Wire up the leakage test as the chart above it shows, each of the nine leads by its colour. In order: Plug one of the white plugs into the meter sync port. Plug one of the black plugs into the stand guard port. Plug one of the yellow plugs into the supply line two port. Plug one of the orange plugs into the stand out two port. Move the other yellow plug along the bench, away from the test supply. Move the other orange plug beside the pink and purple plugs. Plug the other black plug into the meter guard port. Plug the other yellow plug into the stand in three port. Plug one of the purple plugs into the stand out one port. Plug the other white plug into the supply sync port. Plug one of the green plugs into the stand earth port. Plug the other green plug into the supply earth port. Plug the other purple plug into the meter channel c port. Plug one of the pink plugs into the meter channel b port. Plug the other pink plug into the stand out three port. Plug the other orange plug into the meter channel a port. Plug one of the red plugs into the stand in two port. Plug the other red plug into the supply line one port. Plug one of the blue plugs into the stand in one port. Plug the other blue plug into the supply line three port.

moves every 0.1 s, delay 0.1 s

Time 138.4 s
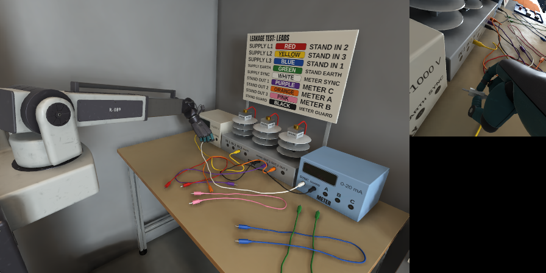C521 R504623541520594529558513420000t518536604i519558603m507532569r492529564l483531556e465568526

R508510505
R503503501
hold
hold
hold
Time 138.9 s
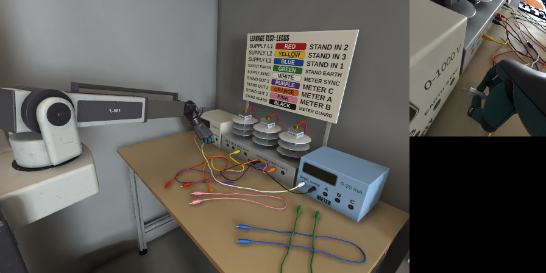C521 R506626544520594530558513420000t518536604i519559604m507532569r492529564l483531556e467571528

hold
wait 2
R502500500501500500500
R504501501502501499500
R505501501502501498500
R505500502501501498500
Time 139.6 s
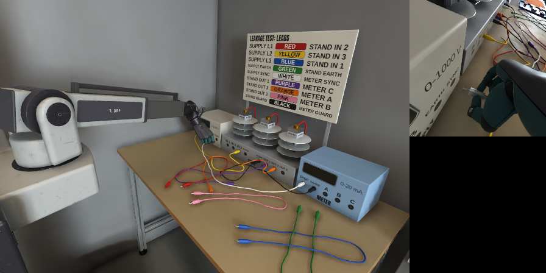C521 R507626544521593531558514420000t518536604i519559604m507532569r492529564l483531556e467571527

R505500502501501498500
R505501502501501498500
R505501502501501499500
R505500503
R505499503
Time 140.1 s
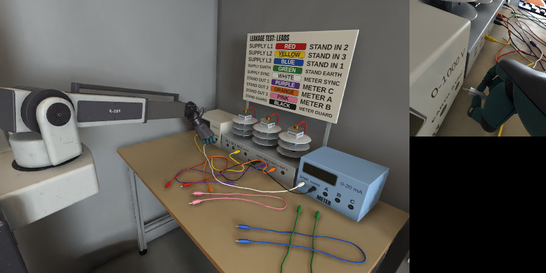C521 R510627545524592532557514419000t518536604i519559604m507532569r492529564l483531556e468572529

R505499502
R505500502
R505500503
R505500503
R506500503
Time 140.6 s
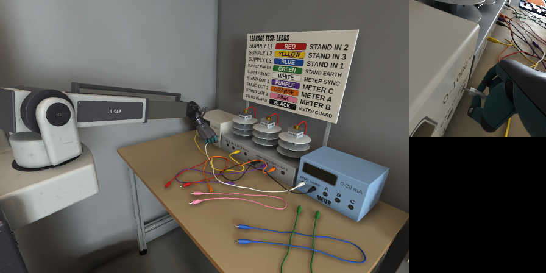C521 R512627547524592532557514419000t518536604i519559604m507532569r492529564l483531556e470572530

R506500503t502511494i502490493m500500501
R504500502t503512493i503488492
Rt503514492i503487491
Rt503516490i503485490
Rt503518489i504484489
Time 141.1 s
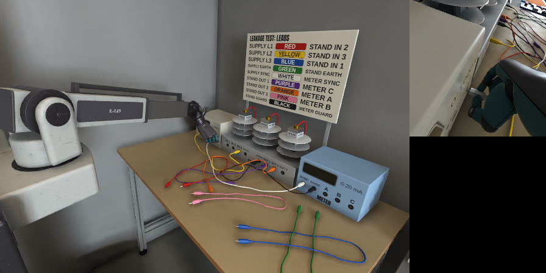C521 R513626548524592532557514419000t517536604i519558603m507532570r492529564l483531556e471572531

Rt504520487i504482487
R503500502500501500500t504521486i504482486
R505500504500502500500
R506500506500503500500t504522485
R507501506500504500500
